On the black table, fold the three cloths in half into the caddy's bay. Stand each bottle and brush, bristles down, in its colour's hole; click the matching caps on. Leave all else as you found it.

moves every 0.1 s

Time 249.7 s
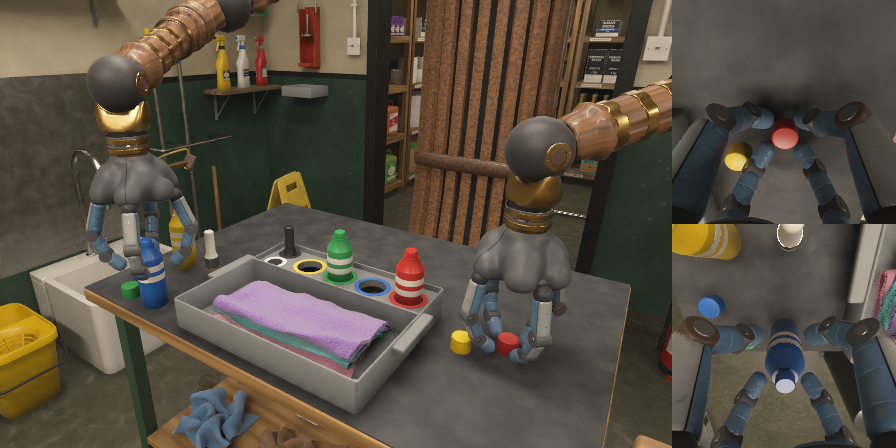C522 R423582426500600500519500402068t500456679i544500679m500544678r457500678e444478524 L566599393500600500598500519039t500529679i529500679m500471679r470500679e660493422

Rt500503500i497500500m500498500r502500500 Lt500496500i496500500m500504500r504500500
Rt500505500i495500500m500496500r504500500 Lt500494500i494500500m500506500r506500500
Rt500505500 Lt500494500
Rt500505500i495500500m500496500r504500500 Lt500494500i494500500m500506500r506500500
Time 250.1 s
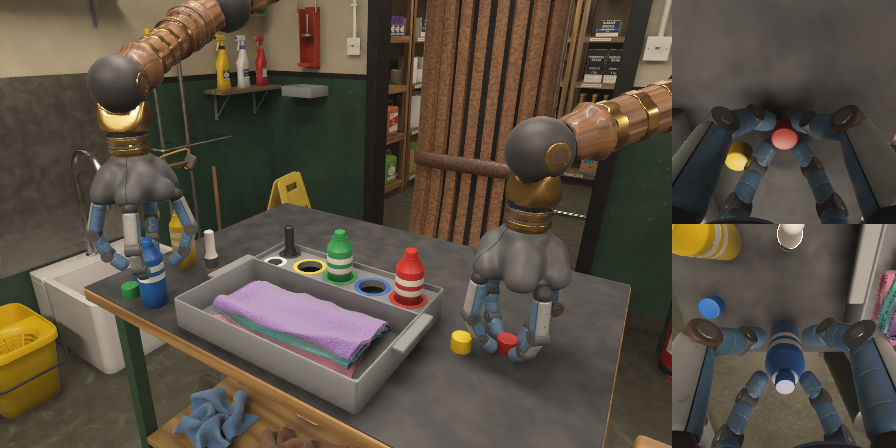C522 R423582426500600500519500402060t500461679i540500679m500541678r459500678e444478524 L566599393500600500598500519029t500524679i525500679m500475679r474500679e660493422

Rt500505500i495500500m500496500r504500500 Lt500494500i494500500m500506500r506500500
Rt500505500i495500500m500496500r504500500 Lt500499499i498500499m500501499r506500499
Rt500505500i495500500m500496500r504500500 Lt500496498i495500497m500506497r505500497
Rt500505500i495500500m500496500r504500500 Lt500493496i490500494m500510494r509500494
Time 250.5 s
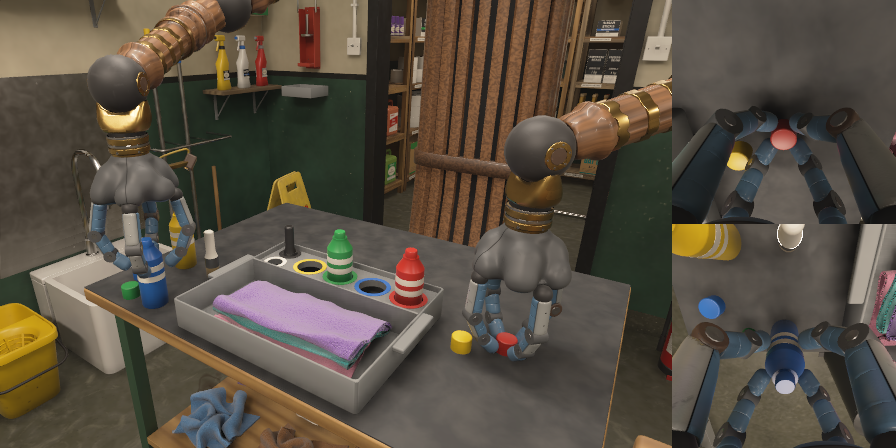C522 R423582426500600500519500402050t500467679i535500679m500536678r464500678e444478524 L566599393500600500598500519026t500522679i523500680m500477680r477500680e660493422

Rt500505500i495500500m500496500r504500500 Lt500491495i487500493m500513493r511500493
Rt500505500i495500500m500496500r504500500
Rt500502500i495500500m500496501r504500501 Lt500492496m500512494
Rt500499500i500500499m500496501r504500501
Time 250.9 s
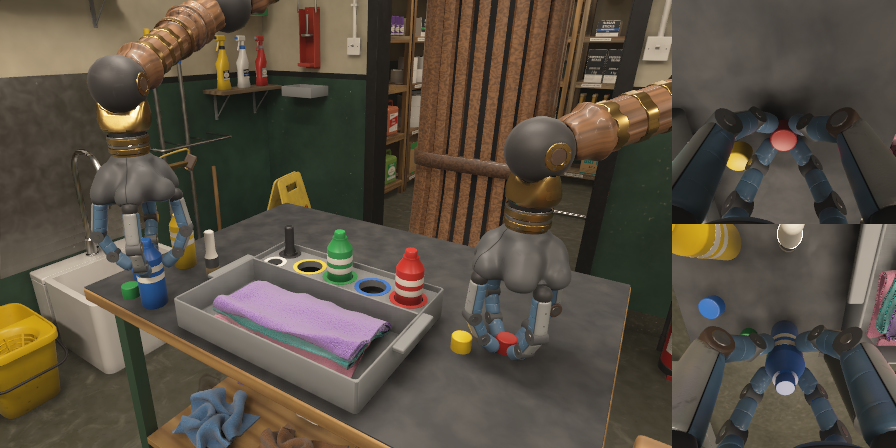C522 R423582426500600500519500402041t500472679i530500679m500532679r468500679e444478524 L566599393500600500598500519024t500521679i522500679m500478679r478500678e660493422

Rm500501500r505500500
Rt500503499i496500499m500497499r502500499
Rt500507498i491500498m500493497r506501497
Rt500507497i489500496m500490496r508501496
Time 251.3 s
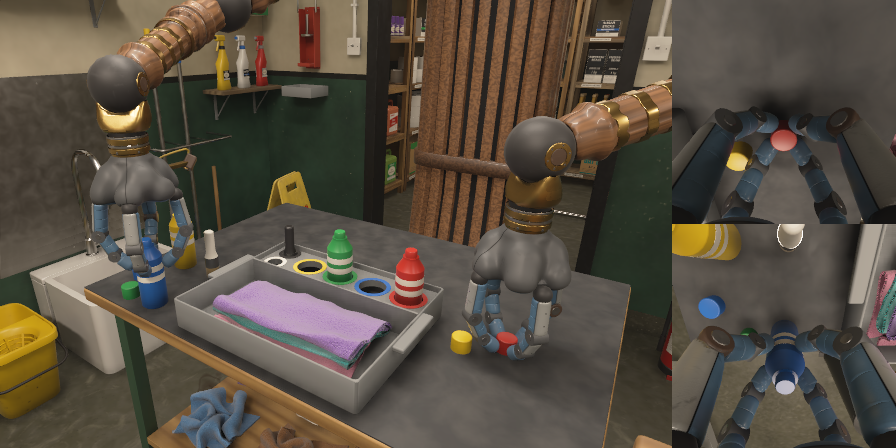C522 R423582426500600500519500402040t500472679i530500679m499531679r470500679e444478524 L566599393500600500598500519024t500521679i522500679m500478679r478500678e660493422

hold
Rr508500496
hold
hold
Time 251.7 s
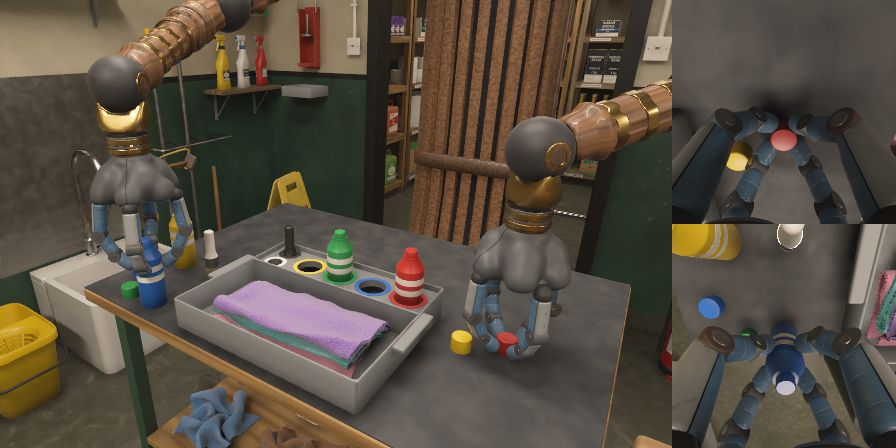C522 R423582426500600500519500402039t500472679i529500679m499531679r471500678e444478524 L566599393500600500598500519024t500521679i522500679m500478679r478500678e660493422

R500493501
R500486501
R500478501
R500473502e493485500
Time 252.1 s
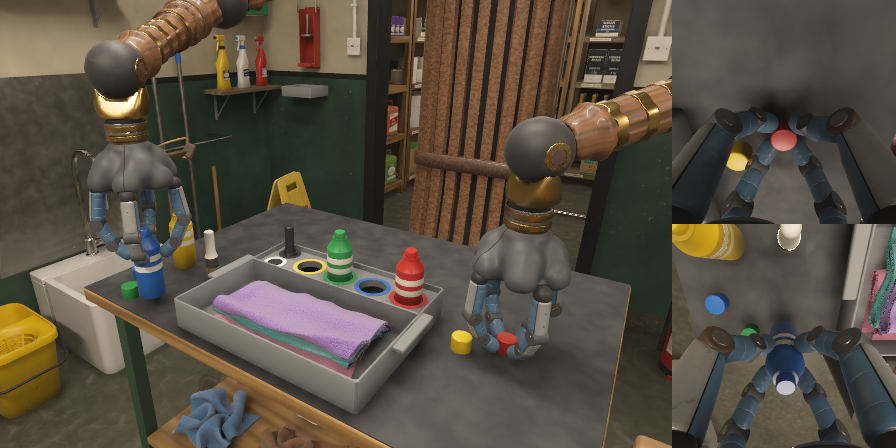C522 R423575426500600500519500402039t500472679i529500679m499531679r471500678e442476526 L566599393500600500598500519024t500521679i522500679m500478679r478500678e660493422

R501470502t500506498i489500496m501490496e493484499
R502471501t500507497i488500495m501489495r509500496
R508473498t500508497i487500495m501488495r510500496
R518476496i487500494
